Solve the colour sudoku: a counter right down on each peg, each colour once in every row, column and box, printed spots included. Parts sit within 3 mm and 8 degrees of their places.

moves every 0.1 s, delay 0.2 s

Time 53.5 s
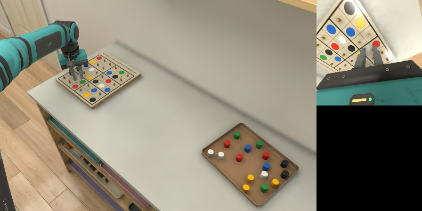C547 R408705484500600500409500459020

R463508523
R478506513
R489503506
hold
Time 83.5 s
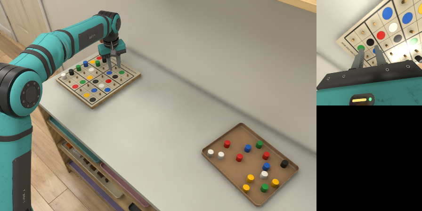C547 R451705499500600500411500455030

R556498452499502499500
R556498452499502500500
R556498453500502500500
R556499453500502500500
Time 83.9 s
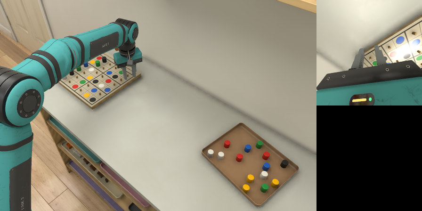C547 R469705483500600500410500457030

R556498452500502499500
R556498452500502499500
R556499452500502499500
R556499453499502499500
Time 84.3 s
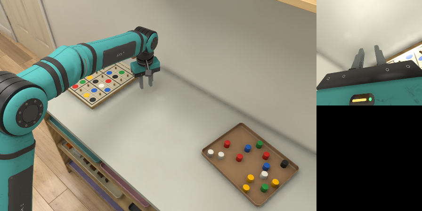C547 R488705468499600500409500459030

R556498453499502499500
R556498452499502500500
R556498452500502500500
R556498452500502500500
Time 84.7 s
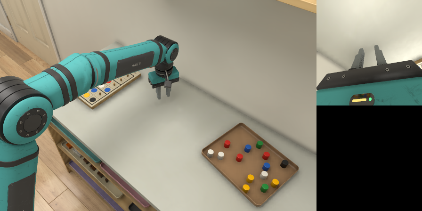C547 R507705453500600500408500461030

R556498453500502499500
R556498453500502499500
R556499452500502499500
R556499452500502500500
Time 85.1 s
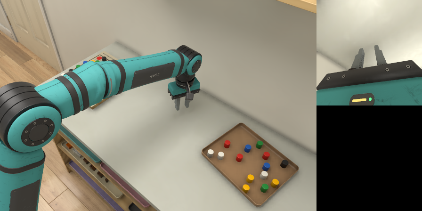C547 R523705440499600500407499463030

R555500452499502500500
R555501453499503499500
R554505454
R551511457500502499500
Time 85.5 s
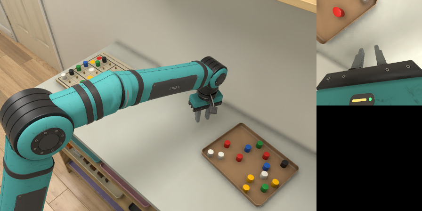C547 R544705423499600501406499465030

R541516465500502500500
R529521475
R516517485
R507510493
